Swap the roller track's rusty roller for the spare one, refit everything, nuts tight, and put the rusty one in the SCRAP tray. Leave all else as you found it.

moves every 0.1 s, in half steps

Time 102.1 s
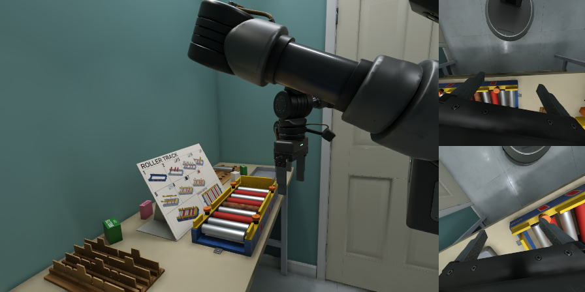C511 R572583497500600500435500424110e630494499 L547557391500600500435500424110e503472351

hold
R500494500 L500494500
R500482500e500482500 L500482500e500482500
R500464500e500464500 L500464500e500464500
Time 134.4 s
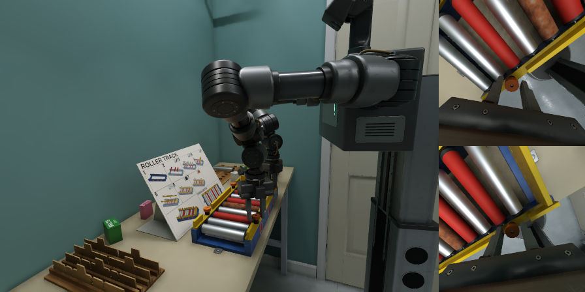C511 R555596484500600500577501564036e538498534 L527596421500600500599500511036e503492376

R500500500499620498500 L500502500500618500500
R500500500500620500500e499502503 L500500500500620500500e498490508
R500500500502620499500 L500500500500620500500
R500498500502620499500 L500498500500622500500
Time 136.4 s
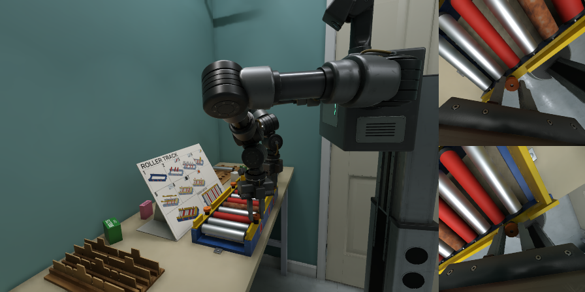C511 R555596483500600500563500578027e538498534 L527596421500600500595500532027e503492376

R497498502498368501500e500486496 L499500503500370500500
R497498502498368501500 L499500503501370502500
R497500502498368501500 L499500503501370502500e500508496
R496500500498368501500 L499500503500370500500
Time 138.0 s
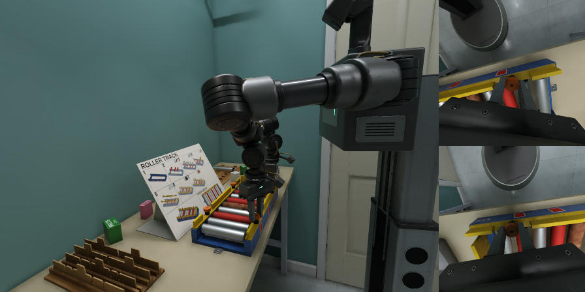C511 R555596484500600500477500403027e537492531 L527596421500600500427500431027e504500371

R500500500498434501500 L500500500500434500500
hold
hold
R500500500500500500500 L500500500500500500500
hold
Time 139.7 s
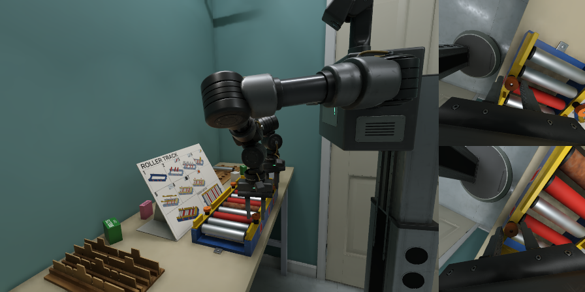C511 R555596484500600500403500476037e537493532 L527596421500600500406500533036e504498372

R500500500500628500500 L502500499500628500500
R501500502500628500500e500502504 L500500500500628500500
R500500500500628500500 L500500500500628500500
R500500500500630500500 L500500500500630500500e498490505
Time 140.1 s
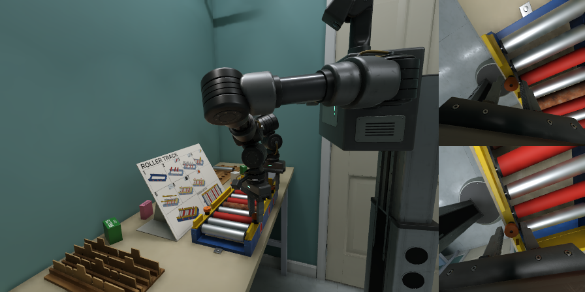C511 R555596484500600500421500561037e537494533 L527596421500600500467500594036e504496373

R500500500500630500500 L500500500500630500500
R500500500500628500500 L500498500500628500500e498488505
R500500500500630500500 L500498500501630502500
R500500500500628500500e500504500 L500500500500628500500e502488508
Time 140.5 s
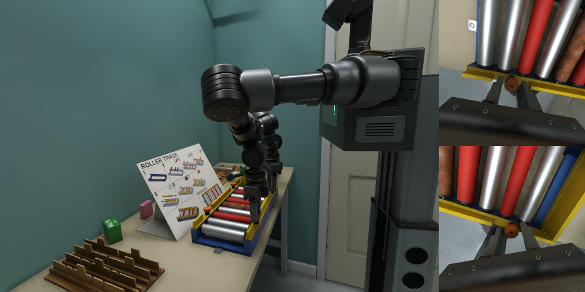C511 R555596484500600500498500600037e538496534 L527596421500600500553500585036e503494374

R502500499500630500500 L500502500500630500500
R500500500500630500500 L500500500500630500500
R500500500500628500500 L500500500500628500500e498488508
R500500500500630500500 L500498500500630500500
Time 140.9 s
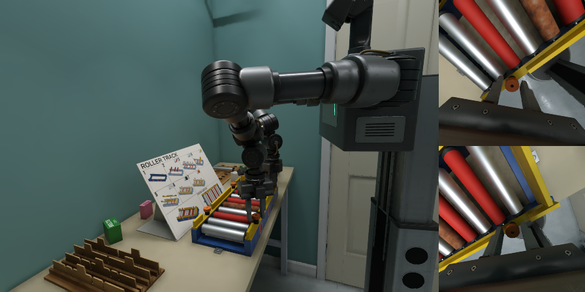C511 R555596484499600500576501564037e538498535 L527596421500600500599500512036e503492376

R502500499499630498500e501502502 L501498502500630500500
R500500500499630498500 L502500499500630500500
R500498500502628499500 L500500500500628500500
R500500500502630499500 L500500500500630500500e499490507
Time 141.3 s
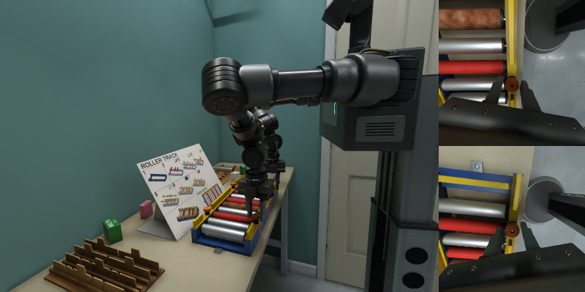C511 R555596484500600500598500480037e538499535 L527596421500600500571500430036e503491377

R500500500500626500485 L500500500500626500486
R500500500500590500500 L500500500500590500500
R503500501500542500500 L501500502500542500500
hold
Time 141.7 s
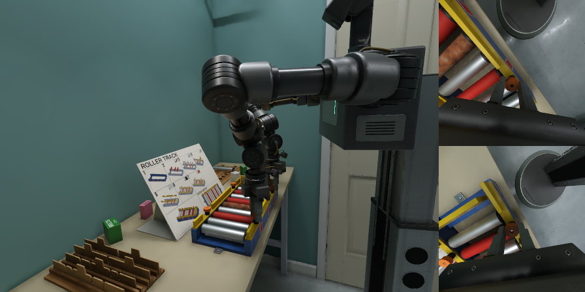C511 R555596484500600500576500435027e539500536 L527596421500600500528500404027e503489378

R498500501500498500500 L499498503500498500500
R498500501500460500500e498494497 L501498502500460500500
R498500501500412500500 L501498502502410499500e500504496
R498500501500380500500 L499498503502380499500
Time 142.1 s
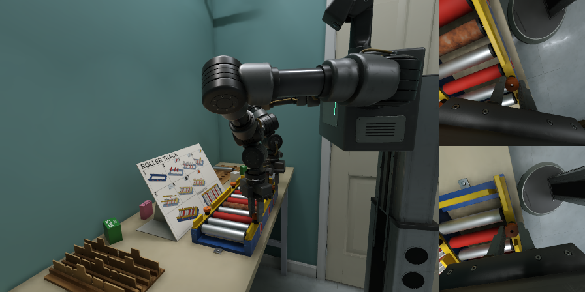C511 R555596484500600500594500467027e538500535 L527596421500600500562500421026e503490378

R498500501498370501500 L499498503500370500500
R498500501498368501500e498486497 L499498503500370500500
R498500501500368500500 L499498503500370500500e499508494
R498500501501368502500 L499498503500368500500
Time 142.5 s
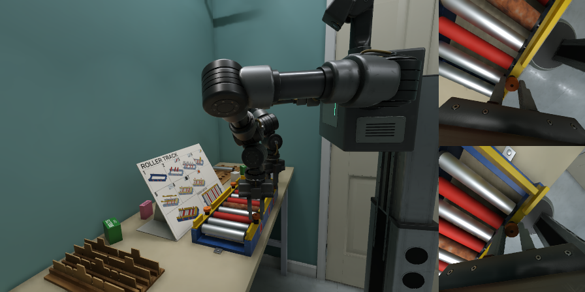C511 R555596484500600500584500554027e538498534 L527596421500600500600500499026e503492376

R498498501499370503500 L499498503500370500500e499506494
R498498501498370501500 L499498503501370502500
R498498501498368501500 L499498503501370502500
R498500501498370501500 L499498503500372500500e499504494
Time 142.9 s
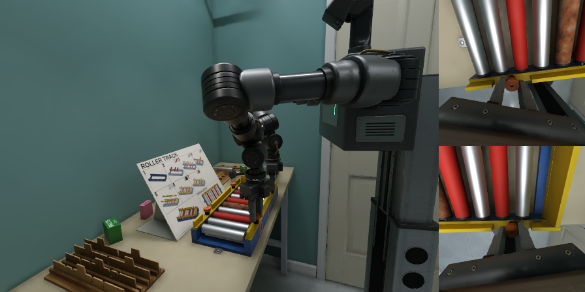C511 R555596484501600500510500599027e538497534 L527596421500600500563500577026e503494375

R497500499498372501500 L499498503500372500500
R497500499498370501500 L499498503500368500500
R497500499498370501500e497488495 L499498503501370502500e500510491
R497500499498368501500 L498498501501370502500
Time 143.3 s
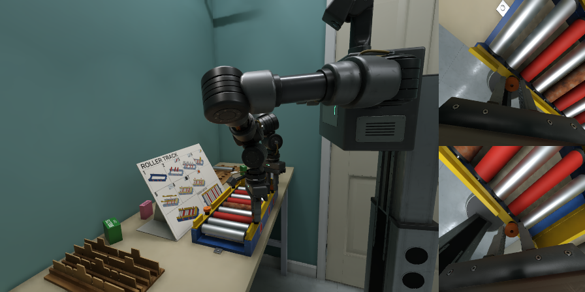C511 R555596484500600501429500570027e537495533 L527596421500600500479500598026e503495374

R497498499498370501500 L498498501500370500500e501504497
R497500499498372501500 L498498501502372499500
R497500499498372501500 L498498501500372500500
R500500500500370500500e499490498 L500500500500370500500e501510497
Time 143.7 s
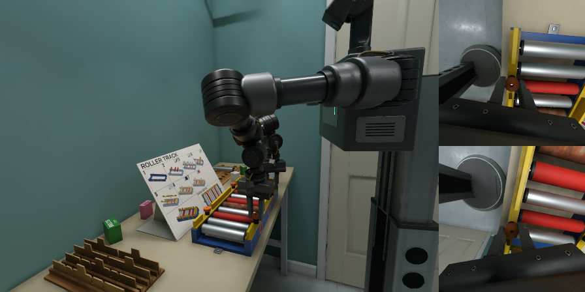C511 R555595484500600500401500488027e537494532 L527595421500600500411500545026e504497373

R500500500500370500500 L500500500500370500500
R500500500500370500500 L500500500500370500500
R499498498500370500500 L500500500500370500500e502508499
R500498500500370500500 L501500502500370500500
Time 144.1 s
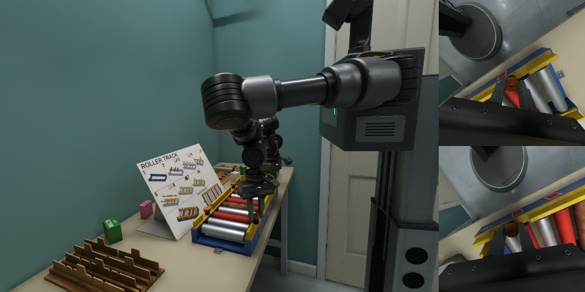C511 R555595484500600500448500415027e537493532 L527595421500600500410500457026e504499372

R500500500500374500500e498488492 L500500500500374500500
R500498500500412500500 L500498500500412500500
R500494500500460500500 L500494500500458500500
R500494500500490500500
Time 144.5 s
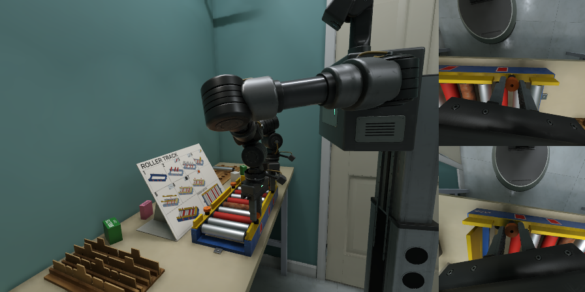C511 R555595484500600500496500400027e537491531 L527595421500600500442500418026e504500371

hold
hold
hold
R500480500 L500494500
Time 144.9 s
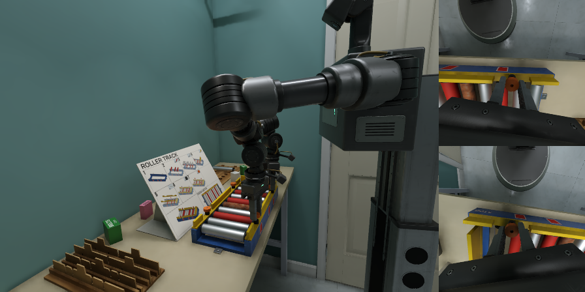C511 R555594484500600500496500400027e537490531 L527595421500600500442500418026e504500371

R499460503500502500500 L500486500
R498452513500512500500 L500476500
R499458526500526500500 L499468498501502502500
R494472547500554500500 L495462491500510500500
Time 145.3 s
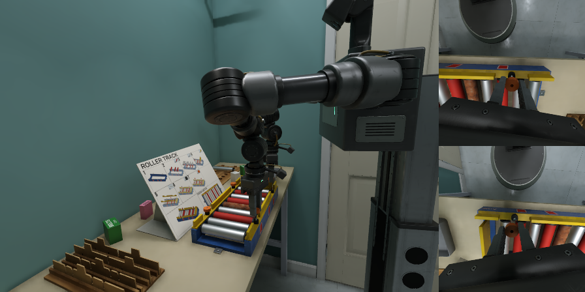C511 R554586487499600500483500401027e538483534 L527589420500600500441500419026e504496371

R489486566499580498500 L489462481500522500500e501462474
R486496581499598498500 L476472465500546500500e507466455
R486500589500606500500 L467486450500570500500e512478436
R487500590502608499500 L458496434500586500500e518486423
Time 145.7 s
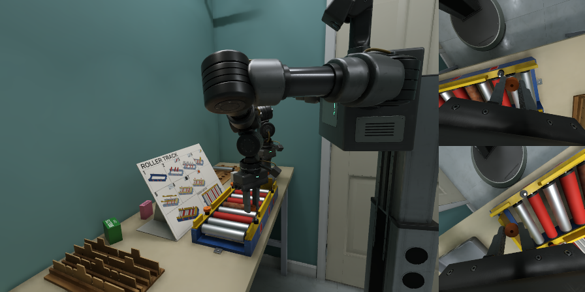C511 R552585504500600499425499434027e545481551 L521585413500600500416500446026e505490362

R484500590502608499500 L453500425500596500500
R485500587500608500500e565514594 L452500424500598500500
R486500589501608502500 L454504427498598501500
R488508588500608500500 L457512437498598501500
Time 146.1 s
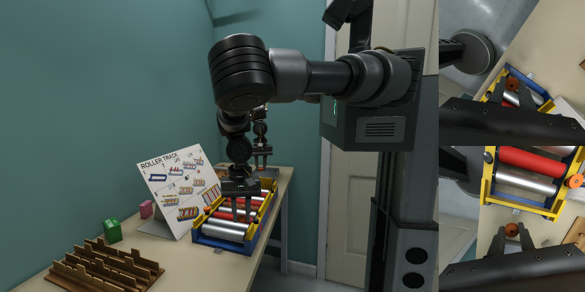C511 R549585521500600500400500504027e558482570 L512585398500600500401500510026e510488345

R489516578502602499500 L464522449498592501500
R490534563502584499500 L470546455500566500500
R491552549501560502500 L477570463501536502500e511536480
R493582532501532502500 L486590476501514502500
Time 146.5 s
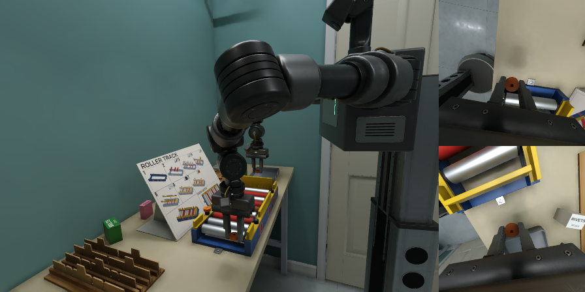C511 R547593533500600500416500554027e567487579 L506596390500600500412500548026e513493338

R496600518e511592507 L494594490
R499598507e503586498 L500582500
R502578503 L501562502
R500548500 L500538500
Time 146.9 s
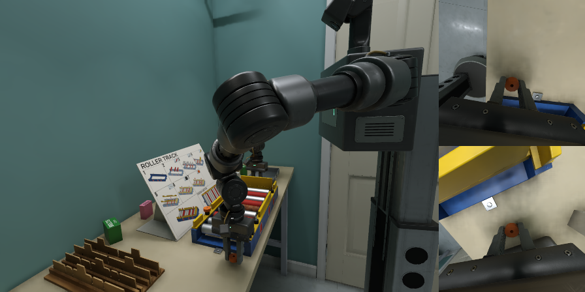C511 R547611535500600500417500556027e568503579 L506611389500600500413500548026e513503341

R501528497 L502524499
R501512497 L502512499
hold
hold
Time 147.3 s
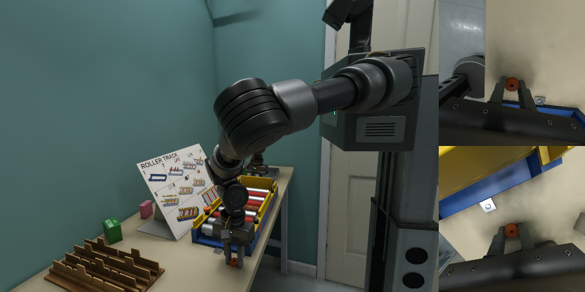C511 R547613535500600500417499556027e568506578 L506613389500600500412500548026e513506341

R500500500
hold
R500500500499500498513 L500500500500500500514
hold
R500500500
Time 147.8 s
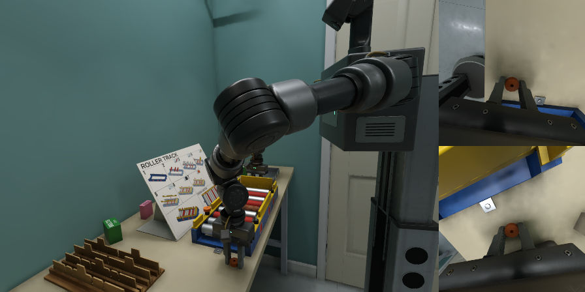C511 R547613535500600500417500556032e568506578 L506613389500600500412500548036e513506341

hold
hold
hold
R500488500 L500488500
R500470500 L500470500
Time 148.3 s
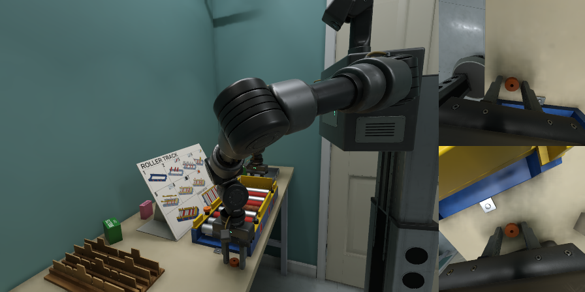C511 R547613535500600500417501556040e568505579 L506613389500600500412500548040e513506341

R500440500 L500440500
R499408498 L502412499
R502392487500506500494e501422506 L507396508500506500494e499428489
R507394468500518500500e487424489 L516398523500516500500e492428507
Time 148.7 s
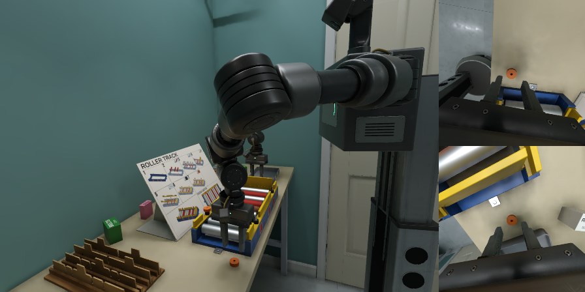C511 R547596534500600500418500557039e569494581 L506597390499600501413499549040e513495338

R512420440500542500500 L525420536499538498500
R514452411502572499500 L531448551499570498500
R517480392501592497500 L539476561499596498500
R519494379499600498500 L545492571499608498500
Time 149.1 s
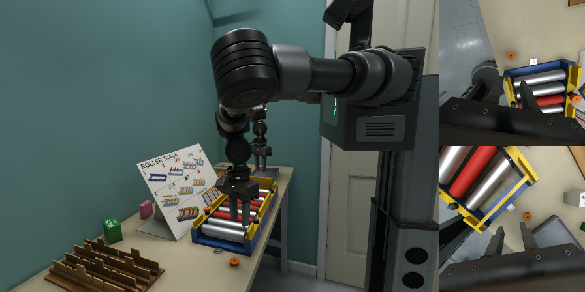C511 R549585518500600500449500586034e558487571 L512585399500600500442500581034e510487345

R518498375500600500500e413506384 L552498579500610500500e470494593
R522500373500602500500e416504368 L555498584500610500500e472494605
R522500384500594500500e433506375 L550500575500602500500e479500597
R519502404499580498500e453510398 L541504560500584500500e487508579
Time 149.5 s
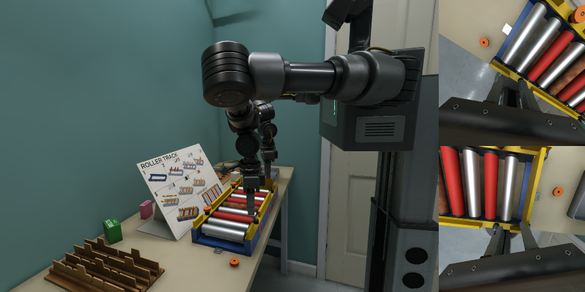C511 R553585493500600500515500599034e542489546 L523585415500600500513500599034e505486365

R513508433499558498500e471512425 L528510541502560499500e493510552
R506518462500532500500 L517518525502532499500
R502520483 L507520512500512500500
R500514496 L503512505
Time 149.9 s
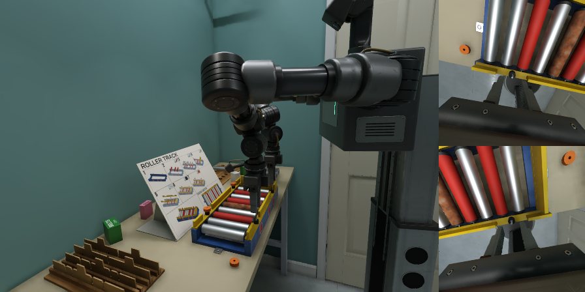C511 R555588484500600500540500591034e538492535 L527588421500600500541500591034e503489373

hold
hold
hold
hold
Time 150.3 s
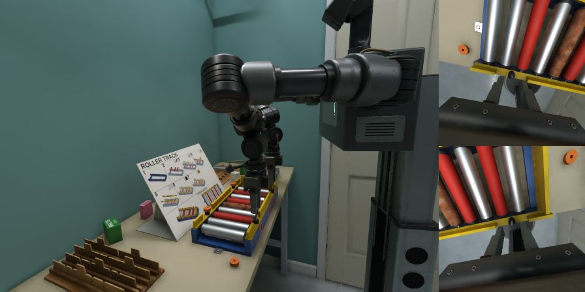C511 R555588484500600500540500592034e538492535 L527588421500600500541500591034e503489373

hold
R500514500500502500496 L500516500500500500496
R503530501 L500532500
R503544501 L502544499
